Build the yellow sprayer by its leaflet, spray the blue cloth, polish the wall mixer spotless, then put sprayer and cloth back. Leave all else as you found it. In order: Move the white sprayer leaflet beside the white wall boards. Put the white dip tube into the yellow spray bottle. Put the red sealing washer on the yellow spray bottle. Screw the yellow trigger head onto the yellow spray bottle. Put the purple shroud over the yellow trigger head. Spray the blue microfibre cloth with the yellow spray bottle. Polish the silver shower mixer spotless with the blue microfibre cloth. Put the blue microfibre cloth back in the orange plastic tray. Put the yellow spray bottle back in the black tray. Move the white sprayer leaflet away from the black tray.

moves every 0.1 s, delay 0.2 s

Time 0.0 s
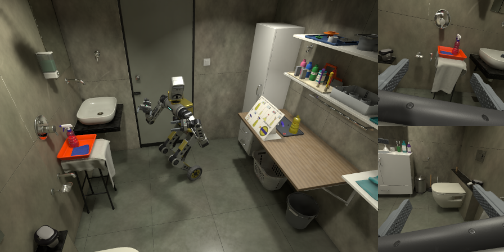C533 R395751690502507400405469496110e393816769 L466736612401508491492505600110e537798640

hold
R500499500 L500498500
R500495500e500495500 L500495500e500495500
R500489500e501489500 L500489500e500489501
R500484500e501484501 L500484500e500484501
R500480500e499480500 L500480500e500480500
R500476500e496476498 L500476500e500476498
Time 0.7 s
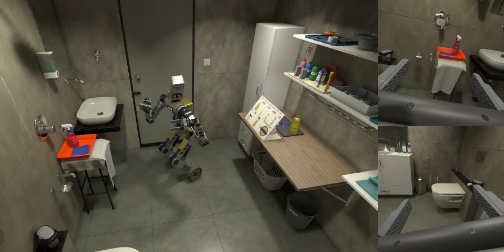C533 R395747690502507400405469496110e393811768 L466732612401508491492505600110e537794640

R500474500e496475497 L500474500e500475497
R500475500e498476498 L500475500e500476498
R500478500e500478499 L500478500e500478500
R500479500e500479500 L500479500e500479500
R500480500e501480501 L500481500e500481501
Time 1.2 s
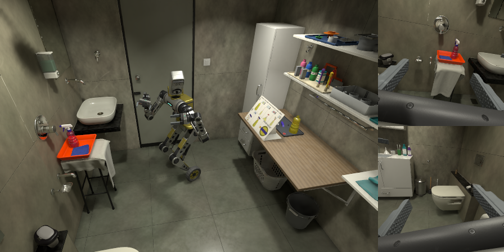C533 R395734690502507400405469495110e391799767 L466719612401508491492505600110e537781639

R500480500e501480501 L500480500e500480501
R500479500e500479500 L500479500e500479500
R500479500e500479500 L500479500e500479500
R500479500e500479500 L500479500e500479500
R500479500e500479500 L500479500e500479500
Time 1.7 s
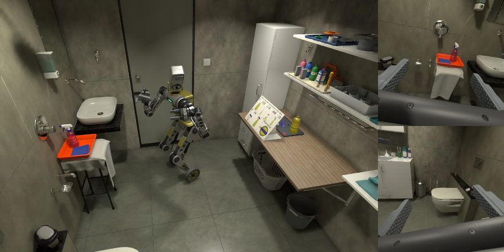C533 R395723690502507400405469496110e391787767 L466707612401508491492505600110e537770639

R500479500e500479500 L500479500e500479500
R500479500e500479500 L500479500e500479500
R500480500e501480501 L500480500e500480501
R500480500e501480501 L500480500e500480501
R500479500e500479500 L500479500e500479500
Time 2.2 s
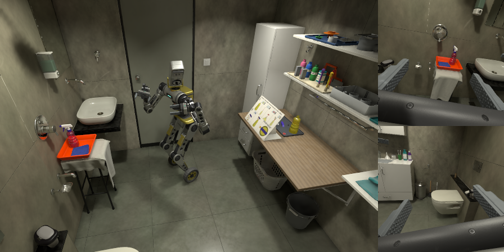C533 R395712690502507400405469496110e391778767 L466697612401508491492505600110e537761639

R500479500e500479500 L500479500e500479500
R500479500e500479500 L500479500e500479500
R500481500e502481502 L500481500e499481501
R500486500e506485505 L500486500e499485504
R500492500e505491504 L500492500e499491503
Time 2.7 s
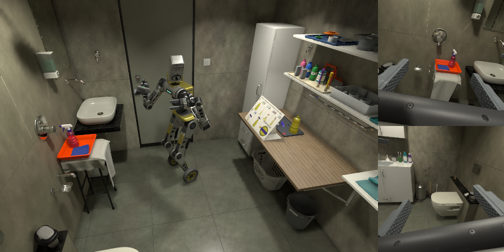C533 R395700690502507400405469496110e392765768 L466685612401508491492505600110e537748639

hold
R500499500 L500499500
hold
hold
hold
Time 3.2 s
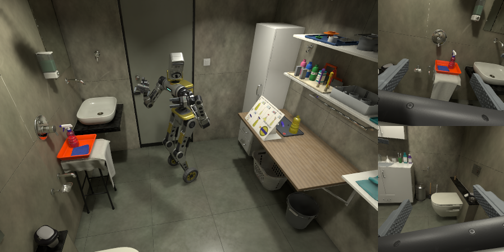C533 R395699690502507400405469496110e393763769 L466683612401508491492505600110e537745640

R502503496502499499500 L495503501500501498500
R504507492505498498500 L490508503500501496500
R506512486509495497500 L481515507500502493500
R509517481512493495500 L473520510501504490500
R512520478514493494500 L467526512501505486500
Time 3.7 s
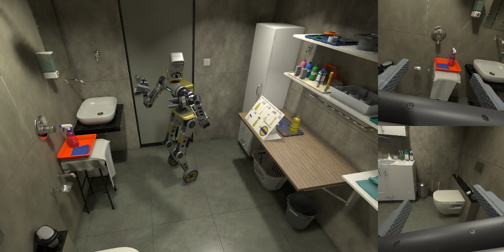C533 R397701687506514401405472490110e391761767 L462687614401514493494505600110e538744640

R514521478516492494500 L464529513501505485500
R514520480517492493500 L463530513501505485500
R514520483517492493500 L463530513501506485500
R514518485516492494500e498488480 L463529514500506485500
R514516487516491494500e500488479 L464529514500505485500
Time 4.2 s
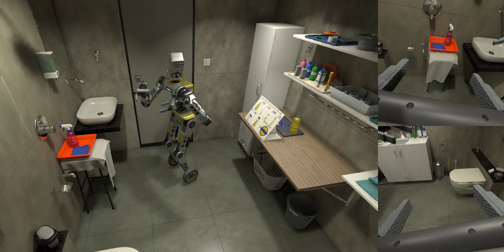C533 R404712676523540411405489470110e388755758 L443702621408539503505503600110e540733634

R514514488516491493500 L467527513501505486500
R514513490516492493500 L472523510501504488500
R515511492516492494500 L480516507500503491500
R517508493516491494500e490478487 L487510505500502495500
R519504493516492493500e484472490 L494504502
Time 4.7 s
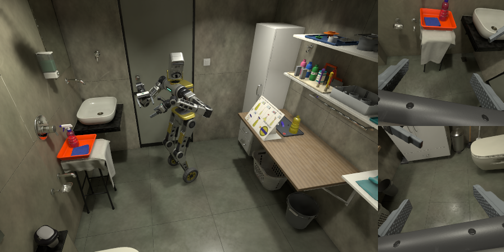C533 R412720670542560432411512456110e387748747 L427715627421560511514501599110e539705626

R520502493516492493500e489472487 L498501500
R521500494516492494500e493472484 L500500499500500500500
R522497495516492494500e498473482
R520496496515492494500e500475483 L500500500
R518495497513493494500e501476484
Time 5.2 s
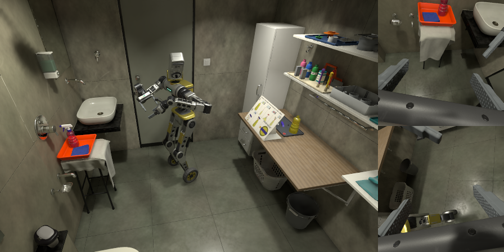C533 R423721666559570459422537450110e382733739 L425716627422561511515500599110e538701626

R512495498510495496500e500481490
R507496499506497497500e500488494
R503498499503499499500e500494497
Re500498499
hold
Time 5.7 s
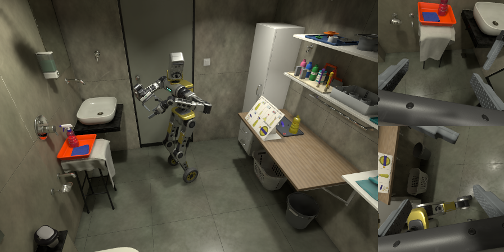C533 R428719665566571476429550451110e383724734 L425716627422561511515500599110e538701626

hold
hold
B500500504
B500500512
B500500521
R501500500 L501500500 B500500529
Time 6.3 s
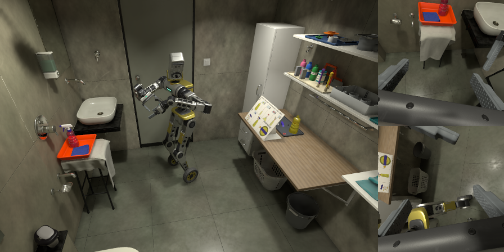C533 R430719664566571477429550450110e383724733 L427716627422561510513500599110e539701626

B500500536
B500500544
L501499500 B500500551
B500500558
R501500500500499500500 B500500564
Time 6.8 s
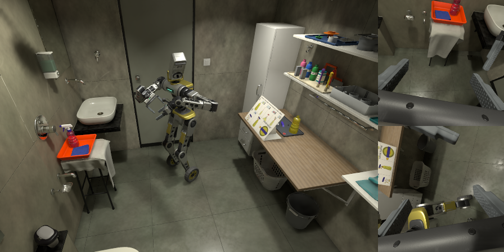C533 R441719658569571487437550440110e385724719 L444716620421561499499500600110e556701636

B501500569
B501500574
L500501499 B500500577
L501500500500499500500 B500500580
B500500582
